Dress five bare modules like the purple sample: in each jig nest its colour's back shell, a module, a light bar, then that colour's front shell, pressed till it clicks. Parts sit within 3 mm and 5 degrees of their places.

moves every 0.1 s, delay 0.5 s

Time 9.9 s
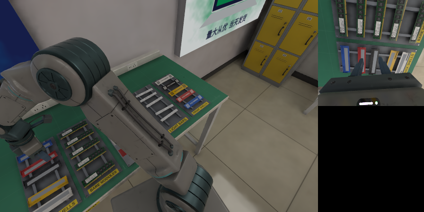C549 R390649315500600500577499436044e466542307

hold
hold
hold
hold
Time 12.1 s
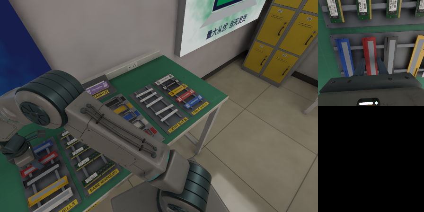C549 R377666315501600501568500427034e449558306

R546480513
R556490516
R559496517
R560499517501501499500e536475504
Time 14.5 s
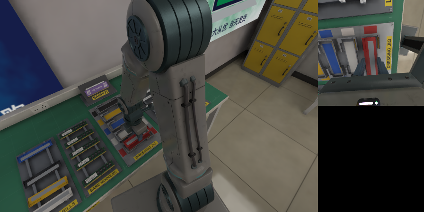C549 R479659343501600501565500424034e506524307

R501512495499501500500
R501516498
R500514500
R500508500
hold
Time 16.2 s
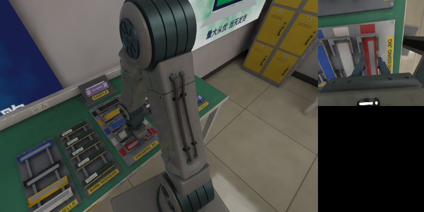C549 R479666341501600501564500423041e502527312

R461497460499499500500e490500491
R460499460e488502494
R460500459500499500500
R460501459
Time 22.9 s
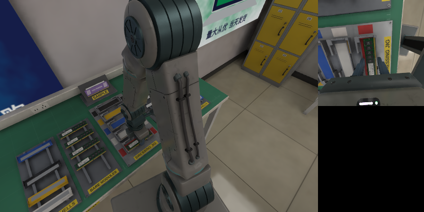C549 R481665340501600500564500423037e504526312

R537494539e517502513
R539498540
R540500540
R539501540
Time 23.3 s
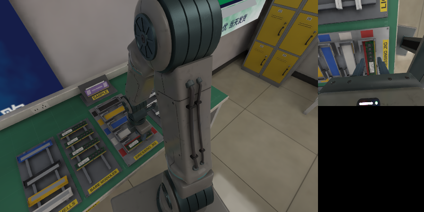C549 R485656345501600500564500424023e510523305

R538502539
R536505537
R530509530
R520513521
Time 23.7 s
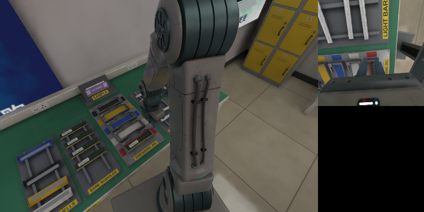C549 R500655360501600500564499424022e516525311

R510512511501500500500
hold
hold
R500500500
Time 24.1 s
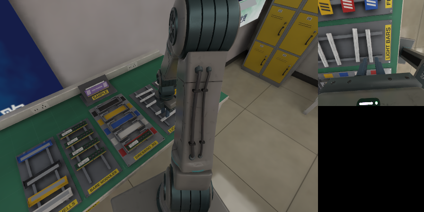C549 R513656373501600500564499424022e520527318

hold
R500501500
R501504499500499500500
R501509499
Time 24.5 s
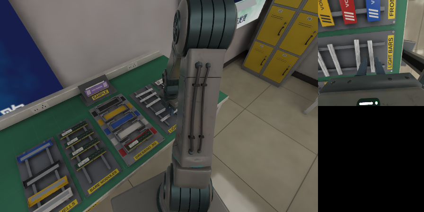C549 R517660377501600500564500424022e523531325

R501512500
R500511500
R500507500
R500503500500499500485
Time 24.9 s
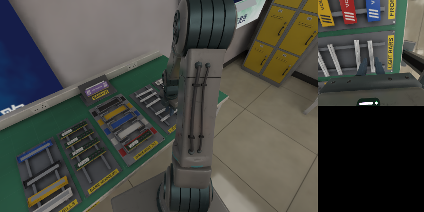C549 R517660377501600500564500424022e523531325

R500500500
hold
hold
R500499500
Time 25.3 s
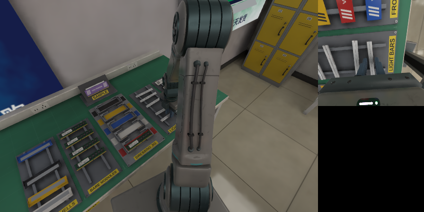C549 R518665377501600500565500424022e523533328

R500492500
R500485500500499500500
R497482497500492499500
R493484494500482499500
R487487490500469499500
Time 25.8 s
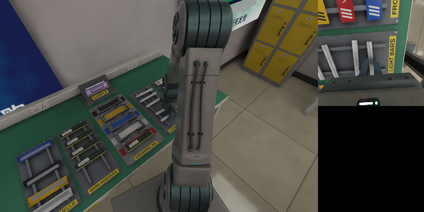C549 R518665377501600500566500425013e523533328

R483489487500460499500
R479493484501455498500e502493486
R477496481500454498500
R477498481500454498500
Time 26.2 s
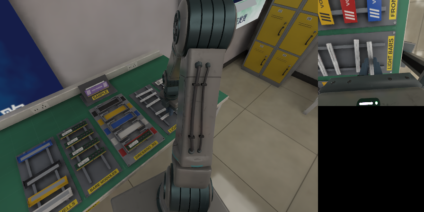C549 R517660377501600500568500427013e523531325

R476499481500454499500
R476499481500454499500
R477499481499454498500
R477500481499454497500
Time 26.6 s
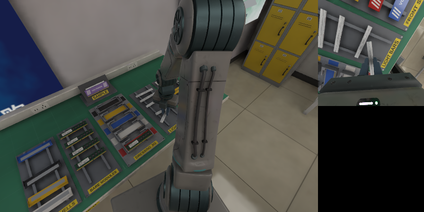C549 R511656372503600502595498469013e523528319

R476500482499455498500
R476500481499455498500
R477500481499454498500
R476501481498454497500
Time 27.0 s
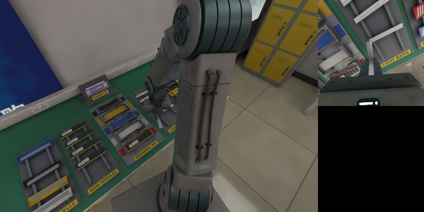C549 R501655365503600503595496532013e522526315

R476502482498454497500e499502505
R478503483498455497500e500503508
R481504484498455498500
R484505487498455498500
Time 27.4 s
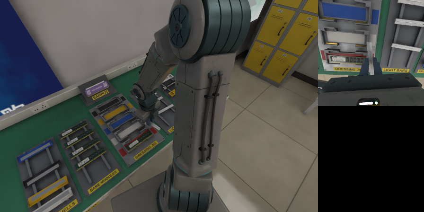C549 R492655357504600504557494582013e520525313

R487507490498456497500
R492508493498467498500
R495508496499479499500
R498505498500490500500
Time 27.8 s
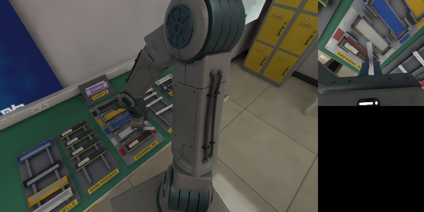C549 R483656350506600505496495600013e519526314

hold
hold
hold
R500504500499501500500
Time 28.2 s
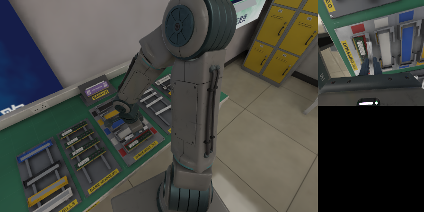C549 R477658346507600505442500582013e519528319

R499508499
R498508499
R498506499
R499504499499500502500
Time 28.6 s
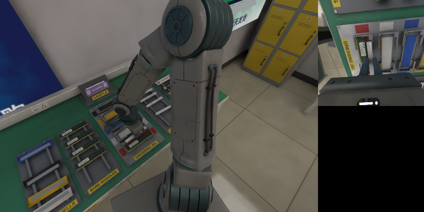C549 R477660345506600506435500576013e519529321

R499505500498500503500
R500504501497501504500
R500503501497501504500
hold
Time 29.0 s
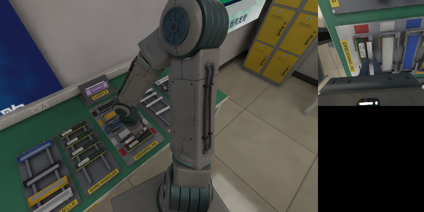C549 R476662345506600504436501577013e518530323

R500501501
hold
hold
hold
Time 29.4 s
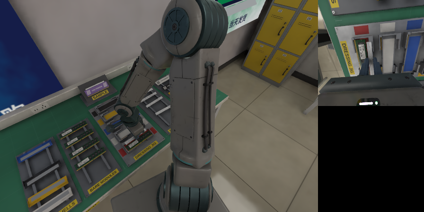C549 R476664345503600502436500577013e519531325

R500500501500500500510
R500500501500500500507
hold
hold
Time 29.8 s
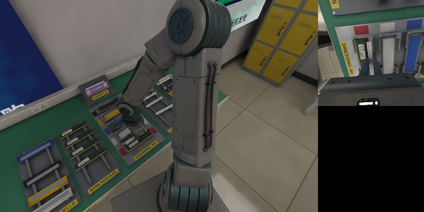C549 R476664345501600500436500577013e521532327

R500496500
R500489500
R504483504500505500500
R511479511500513500500
R520482521500525500524
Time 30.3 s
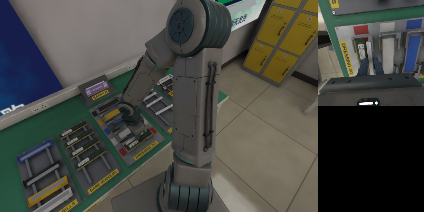C549 R476664345501600500436501577020e521532327

R528488529500536500500
R533494535500543500500
R535498537499546500500
R536499537499546500500
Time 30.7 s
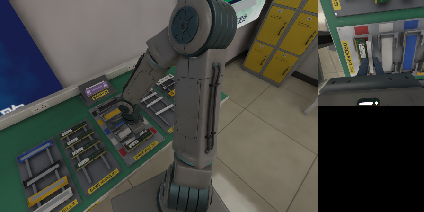C549 R477661345501600500437500578020e523530324

R536500537500546499500e510505509
R535500537500546499500
R535500537500546499500
R535500537500546500500
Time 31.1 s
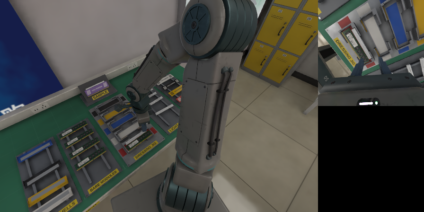C549 R487655356501600500477500597044e527528318

R535500537501546500500
R535500536501546500500
R535500537500546499500
R534500537500546499500
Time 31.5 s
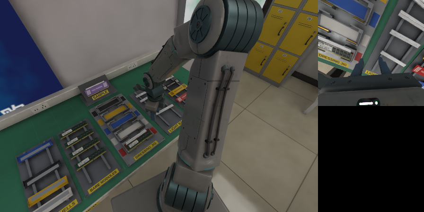C549 R501655370501600499540501592044e531530322

R535500537500546500500
R535500537501545500500
R536501537501545500500e506516520
R534503535500546499500e505517521
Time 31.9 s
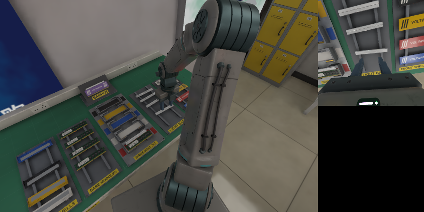C549 R515655385500600499587500549044e533533327

R532506532500546500500
R524510526501539500500
R516513517501527500500
R508511509501515499500
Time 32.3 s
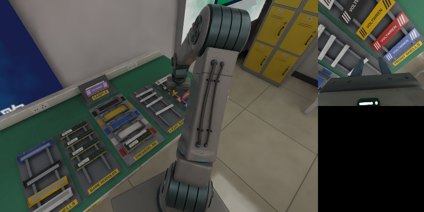C549 R529655400500600499599500488044e534538334

R504506503
R501501501500501500500
hold
R500500500500500500500
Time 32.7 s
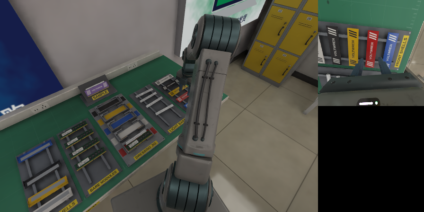C549 R541657412501600500574499433044e536545343

hold
hold
R500506499
R500513499
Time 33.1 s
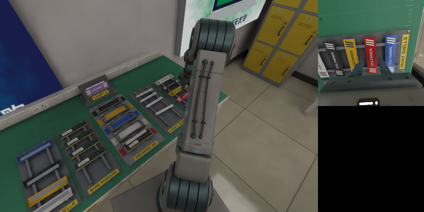C549 R544660415501600500565499424044e536548345

R500516499
R500512500
R500506500
hold
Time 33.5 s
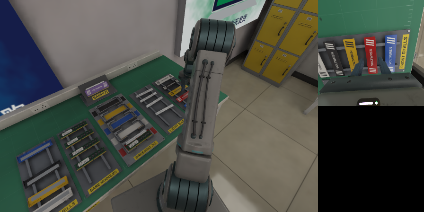C549 R544660415501600500565499424044e535548345

R500501500
R500500500500500500481
hold
hold
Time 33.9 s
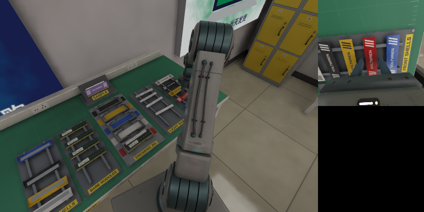C549 R544666414501600500565499424044e536550348

hold
R500499500
R500492500
R499484498
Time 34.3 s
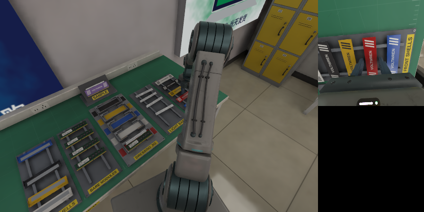C549 R544666414501600500565499424038e536550348

R493477491
R485475482
R474481471
R467488463
R463496458
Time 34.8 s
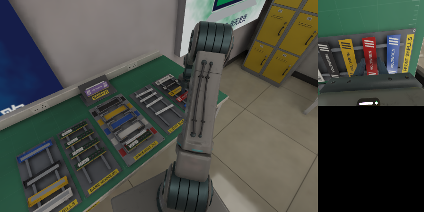C549 R544665414501600500565499424034e536550347

R462498457
R462500456499500500500
R463500457
R463500457
